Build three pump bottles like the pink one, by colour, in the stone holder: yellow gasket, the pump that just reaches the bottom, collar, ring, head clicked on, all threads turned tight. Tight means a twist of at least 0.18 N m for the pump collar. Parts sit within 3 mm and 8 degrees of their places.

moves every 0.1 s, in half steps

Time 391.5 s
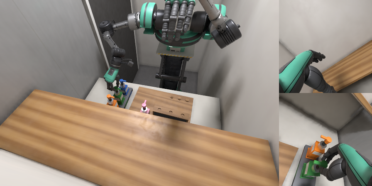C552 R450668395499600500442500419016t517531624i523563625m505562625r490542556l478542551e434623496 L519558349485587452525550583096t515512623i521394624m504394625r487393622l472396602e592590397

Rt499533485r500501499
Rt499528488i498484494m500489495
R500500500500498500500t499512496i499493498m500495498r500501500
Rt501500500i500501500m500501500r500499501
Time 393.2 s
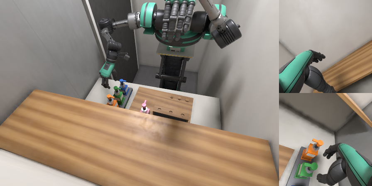C552 R445657397500600500442500418051t515514625i523580626m506580626r490540566l479539559e433620498 L519558349485587452525550583096t515512623i521394624m504394625r487393622l472396602e592590397

R460464513t500497500i500503500m500503500l500500501
R474482509
Ri500504500
hold
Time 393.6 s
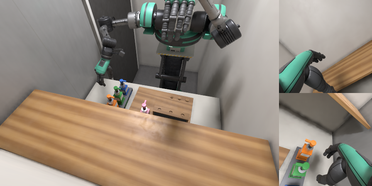C552 R440654399500600500442500418060t515510625i523585626m506584626r490540566l479539559e433617501 L519558349485587452525550583096t515512623i521394624m504394625r487393622l472396602e592590397

hold
hold
hold
hold
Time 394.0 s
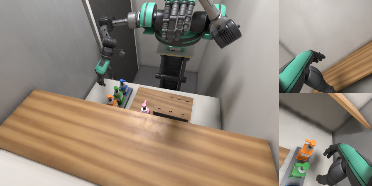C552 R440654398500600500442500418060t515509625i523585625m506585626r490540566l479539559e433617501 L519558349485587452525550583096t515512623i521394624m504394625r487393622l472396602e592590397

hold
hold
hold
hold
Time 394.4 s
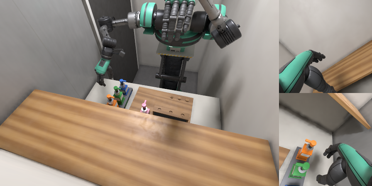C552 R440654398500600500442500418060t515509625i523585625m506585626r490540566l479539559e433617501 L519558349485587452525550583096t515512623i521394624m504394625r487393622l472396602e592590397

done
